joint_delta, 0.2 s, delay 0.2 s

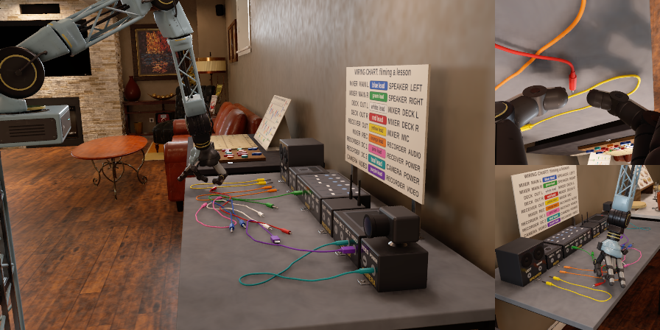R joints -18 57 7 109 -62 -12 -51, 663 347 40, 21 38 -90, -73 68 12, 22, tips 0 -24 158, 30 123 159, 0 21 160, -30 124 157. Torso joints 642. Camera 285 -1398 469, 29 94 -20, 95 -30 -3

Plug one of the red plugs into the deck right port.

R472534469478536475483501t500500500i500502498m500501501r500500500
